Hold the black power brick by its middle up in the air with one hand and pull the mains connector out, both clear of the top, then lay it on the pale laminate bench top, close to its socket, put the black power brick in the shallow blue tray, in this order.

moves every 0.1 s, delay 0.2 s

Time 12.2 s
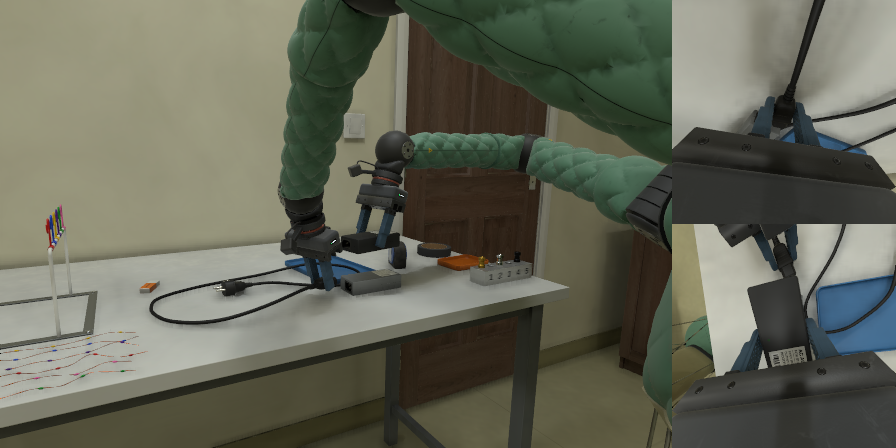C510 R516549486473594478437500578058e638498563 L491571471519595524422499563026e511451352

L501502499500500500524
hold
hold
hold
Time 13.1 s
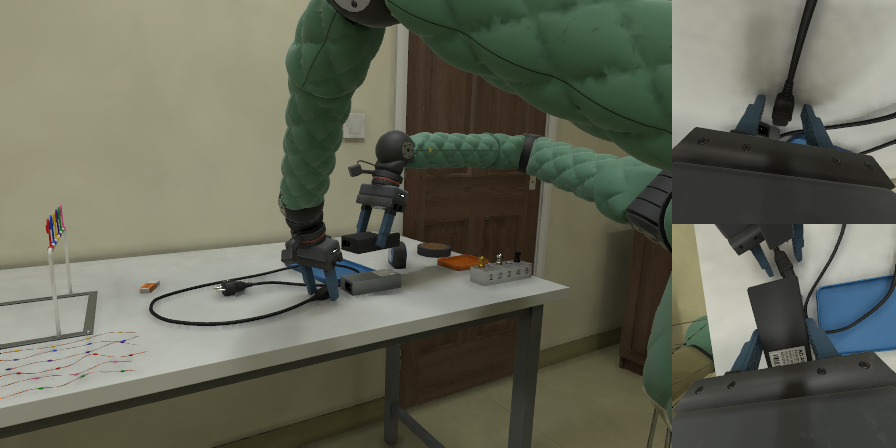C510 R516549486473594478437500578058e638498563 L491574471519595524422500563050e510453353

R477499534501503500500 L496459487
R474499538501503500500e490498499 L496455482
R472500541500504500500e487497498 L497454477
R471501542500505500500e486497498 L499459474
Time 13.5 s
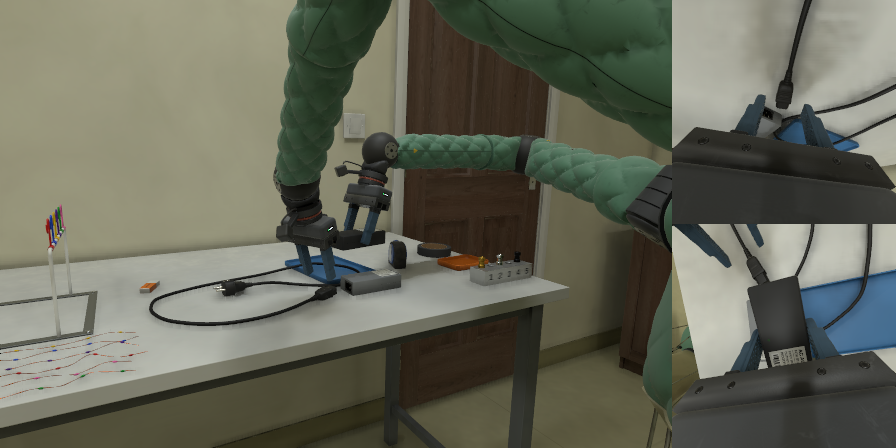C510 R508550498473594479440500580058e637499563 L489560467519595525422499563050e512447348

R472503541501504501500e485498498 L500465476
R472506541501504501500 L500472480
R472510541501504500500 L501479485
R475514536501504500500 L501489492
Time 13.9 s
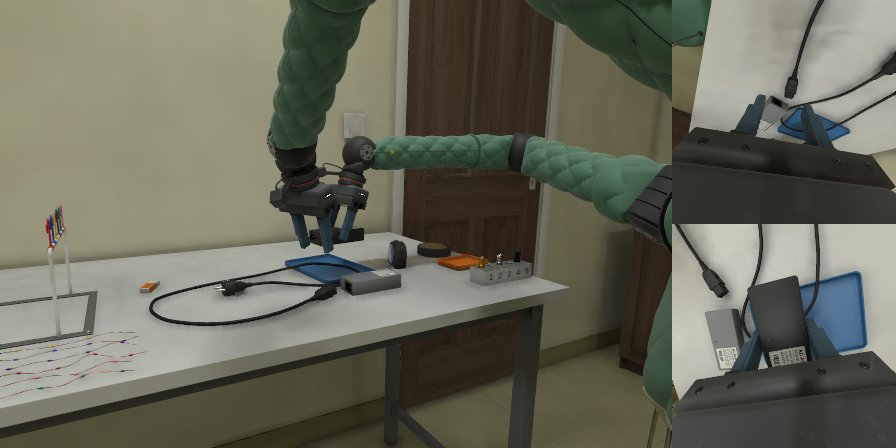C510 R496552516472594481444500583058e633498563 L488544458519595525422499562050e515438336

R479515532
R485511522500502501500
R490507515500502501500
R495502508
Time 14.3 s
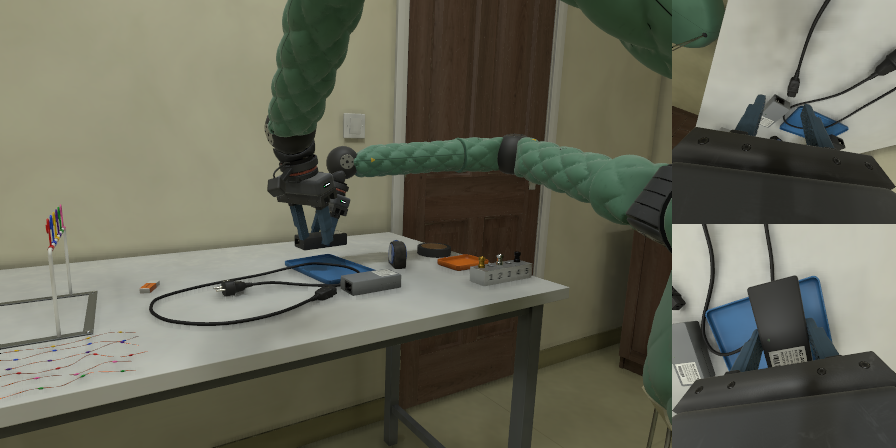C510 R486559531471594482448500585058e627499562 L488540455519595524422499563050e517435331

R498499503
hold
hold
hold
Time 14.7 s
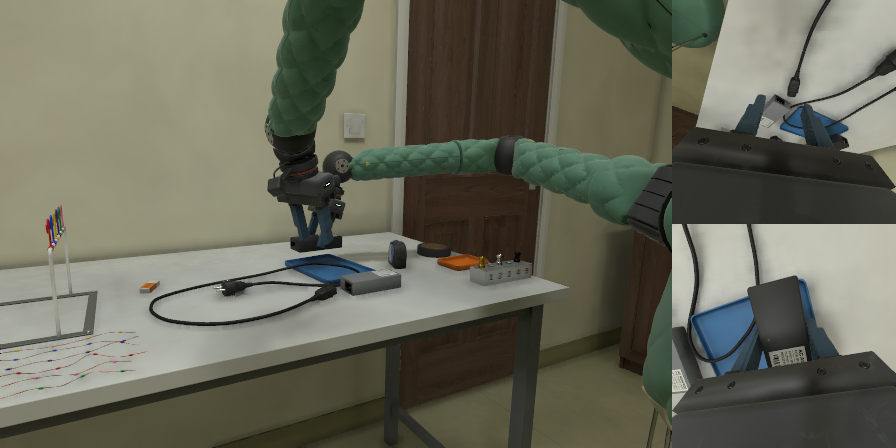C510 R483561534470594483449500586058e625499562 L488540455519595525422499563050e517435331

hold
R501504499e492498498 L501498498
R501512500
R502519500500501500500
R502520500
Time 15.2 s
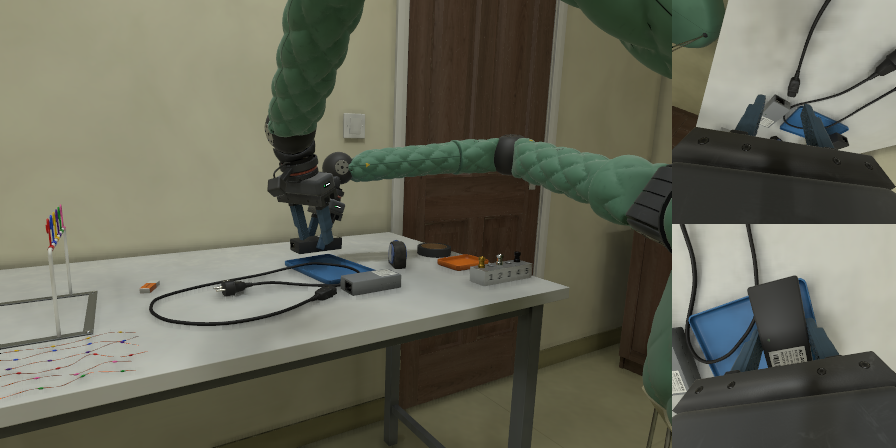C510 R483563534470594483449500586058e625499562 L488540455519595524422499563050e517435331

R502517499
R501511499
R501503499
hold
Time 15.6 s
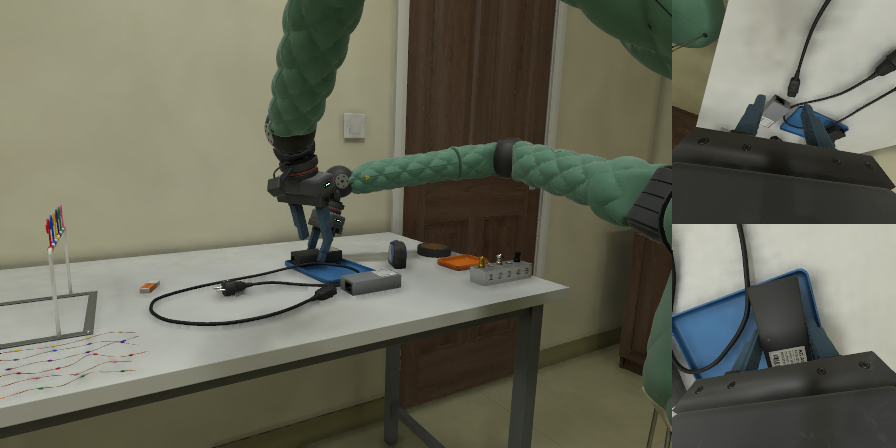C510 R483571535470594483450500587058e625501562 L488540455519595524422499563050e517435331

hold
hold
R501499499500500500511
hold
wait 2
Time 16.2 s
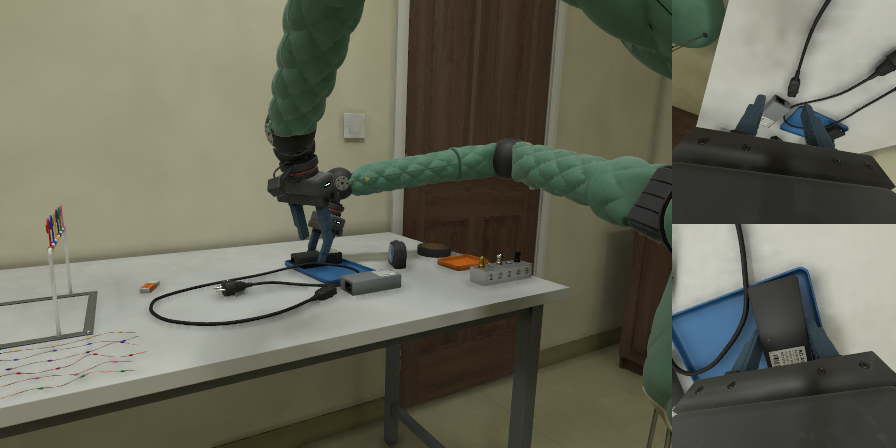C510 R484572535470594483450500587058e624502562 L488540455519595524422499563050e517435331

R501497499
R503488500
R506477502 L501498499
R510465505e505494500
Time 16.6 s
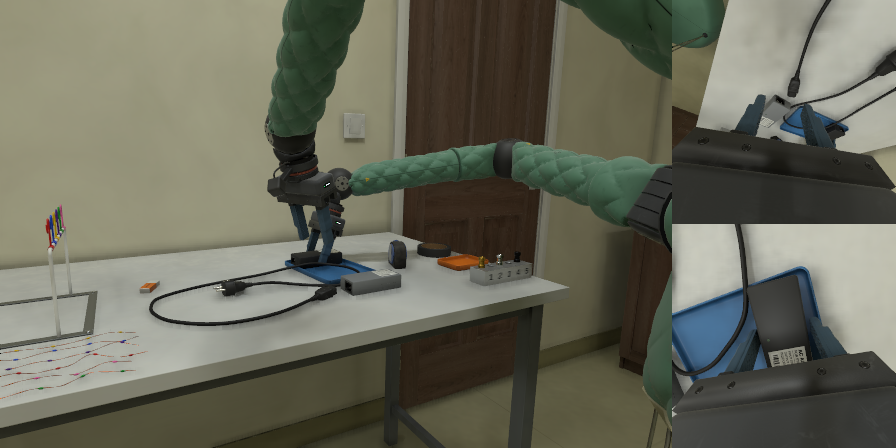C510 R484572535470594483450500587069e624502562 L488540455519595524422499563050e517435331

R512457507e507492500
R516454511e512494501
R520455516e513496501
R521460518
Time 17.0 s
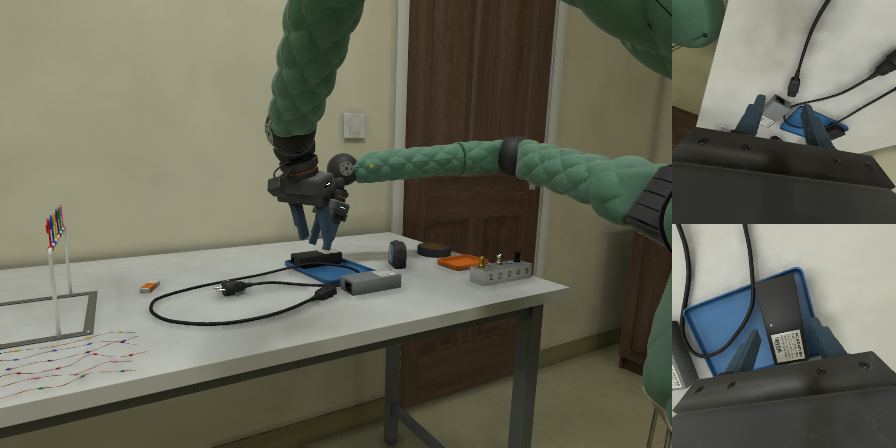C510 R487560537470594483450500587069e629500562 L489540455519595524422499563050e517435331

R519465517
R516472514
R511480509
R507488504
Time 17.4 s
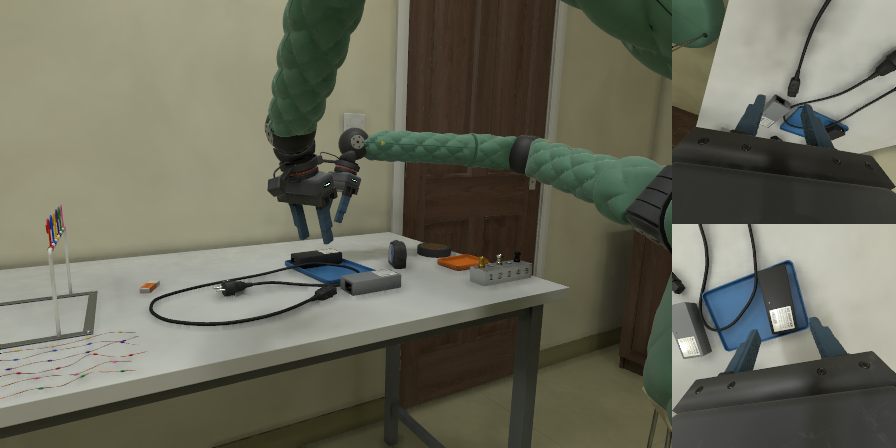C510 R495544544470594483450500587069e638499563 L488540455519595524422499563050e517435331

R503495501
hold
hold
hold
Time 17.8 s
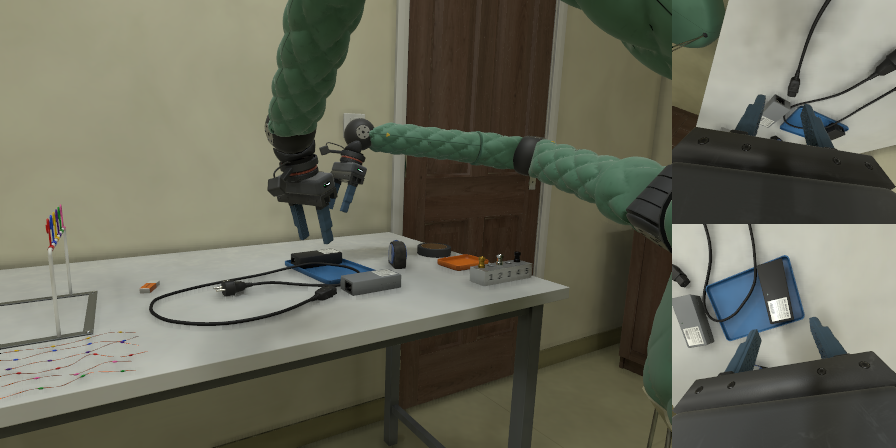C510 R498539547470594483450500587069e640500563 L488540455519595524422499563050e517435331

hold
hold
hold
hold
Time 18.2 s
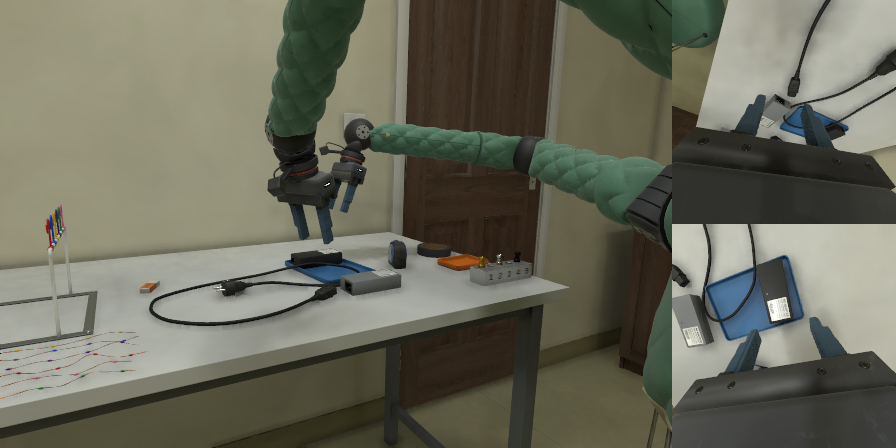C510 R498539547470594483450500587069e640500563 L489540455519595524422499563050e517435331

hold
hold
hold
hold
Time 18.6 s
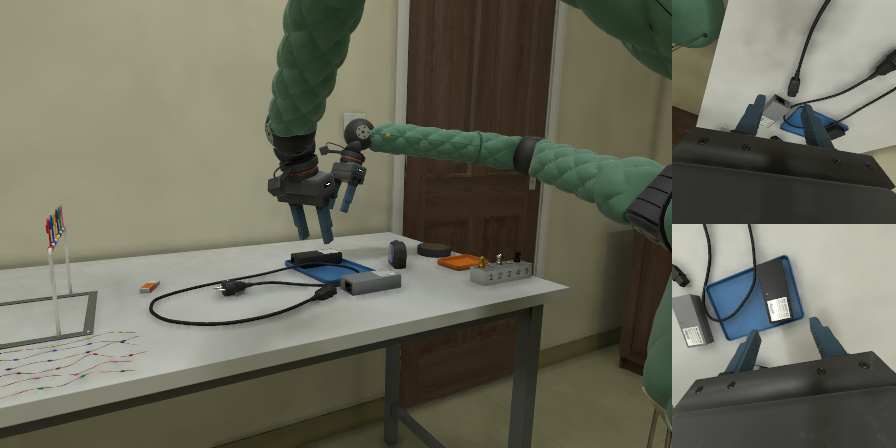C510 R498539547470594483450500587069e640500563 L489540455519595524422499563050e517435331

done
